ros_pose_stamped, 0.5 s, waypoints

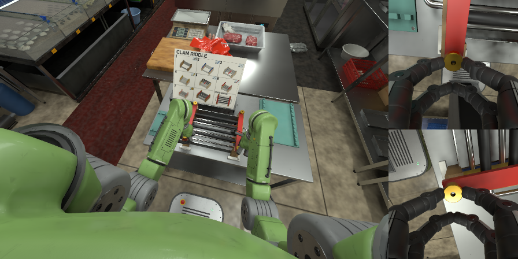R 422 -162 122, 0 0 -100, 98 -20 0, 18, tips 17 -17 146, 18 17 146, -18 5 141, -18 -5 142. L 408 142 122, 0 0 -100, 5 -100 0, 17, tips 19 16 146, 18 -17 146, -18 -6 142, -18 4 142. Base. Head 13 60. Camera 97 16 801, 49 11 -87, 23 -97 0
right_pose: {position: {x: 0.4220, y: -0.1619, z: 0.1215}, orientation: {x: 0.773, y: 0.634, z: -0.001, w: 0.002}}
right_gripper: {position: 0.0178}
right_thumb: {thumb_x: 0.0174, thumb_y: -0.0167, thumb_z: 0.1459}
right_index: {index_x: 0.0184, index_y: 0.0171, index_z: 0.1462}
right_middle: {middle_x: -0.0184, middle_y: 0.0054, middle_z: 0.1413}
right_ring: {ring_x: -0.0184, ring_y: -0.0046, ring_z: 0.1415}
left_pose: {position: {x: 0.4085, y: 0.1424, z: 0.1220}, orientation: {x: -1.000, y: -0.025, z: 0.002, w: 0.001}}
left_gripper: {position: 0.0174}
left_thumb: {thumb_x: 0.0186, thumb_y: 0.0162, thumb_z: 0.1458}
left_index: {index_x: 0.0184, index_y: -0.0172, index_z: 0.1464}
left_middle: {middle_x: -0.0184, middle_y: -0.0059, middle_z: 0.1417}
left_ring: {ring_x: -0.0184, ring_y: 0.0041, ring_z: 0.1415}
base: {forward: 0.0000, left: 0.0000, turn_left: 0.000}
head: {pan: 0.228, tilt: 1.045}

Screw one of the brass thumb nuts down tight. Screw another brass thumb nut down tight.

right_pose: {position: {x: 0.4197, y: -0.1619, z: 0.1218}, orientation: {x: 0.813, y: 0.582, z: 0.000, w: -0.003}}
right_gripper: {position: 0.0030}
right_thumb: {thumb_x: 0.0185, thumb_y: 0.0094, thumb_z: 0.1328}
right_index: {index_x: 0.0164, index_y: -0.0208, index_z: 0.1242}
right_middle: {middle_x: -0.0184, middle_y: -0.0169, middle_z: 0.1280}
right_ring: {ring_x: -0.0184, ring_y: 0.0177, ring_z: 0.1281}
left_pose: {position: {x: 0.4096, y: 0.1448, z: 0.1221}, orientation: {x: -0.999, y: 0.036, z: 0.000, w: 0.002}}
left_gripper: {position: 0.0022}
left_thumb: {thumb_x: 0.0182, thumb_y: -0.0100, thumb_z: 0.1329}
left_index: {index_x: 0.0184, index_y: 0.0194, index_z: 0.1259}
left_middle: {middle_x: -0.0184, middle_y: 0.0172, middle_z: 0.1281}
left_ring: {ring_x: -0.0184, ring_y: -0.0185, ring_z: 0.1278}
base: {forward: 0.0002, left: 0.0003, turn_left: -0.001}
head: {pan: 0.226, tilt: 1.042}
